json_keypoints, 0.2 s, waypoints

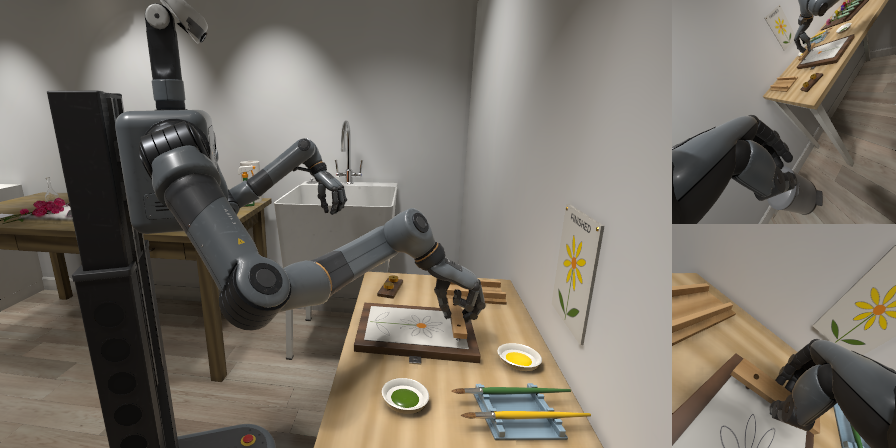R 618 -292 58, 5 -1 -100, 91 -42 5, 20, tips 16 25 123, 25 62 125, 6 62 124, -13 42 57. L 490 362 140, 0 -1 -100, -64 77 -1, 14, tips 16 -31 124, 25 -62 125, 6 -62 125, -14 -62 121. Base. Camera 176 -990 487, 23 93 -28, 97 -24 -2
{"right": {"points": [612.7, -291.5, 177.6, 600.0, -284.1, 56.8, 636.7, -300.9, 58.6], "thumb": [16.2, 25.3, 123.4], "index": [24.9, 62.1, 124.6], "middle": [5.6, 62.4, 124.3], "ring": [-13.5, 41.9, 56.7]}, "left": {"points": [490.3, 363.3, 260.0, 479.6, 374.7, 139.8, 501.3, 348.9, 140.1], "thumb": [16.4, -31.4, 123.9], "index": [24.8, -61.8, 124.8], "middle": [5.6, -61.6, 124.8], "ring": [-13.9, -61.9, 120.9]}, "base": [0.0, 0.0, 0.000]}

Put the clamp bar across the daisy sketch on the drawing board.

{"right": {"points": [612.8, -291.5, 173.4, 606.9, -287.2, 53.0, 630.1, -297.7, 54.1], "thumb": [19.2, 46.9, 117.1], "index": [23.9, 50.6, 120.6], "middle": [5.6, 53.0, 120.4], "ring": [-13.3, 41.2, 57.5]}, "left": {"points": [490.4, 363.3, 259.9, 479.6, 374.8, 139.7, 501.4, 348.8, 140.1], "thumb": [16.4, -31.5, 123.9], "index": [24.4, -61.8, 124.8], "middle": [5.6, -61.5, 124.8], "ring": [-14.3, -62.5, 120.8]}}
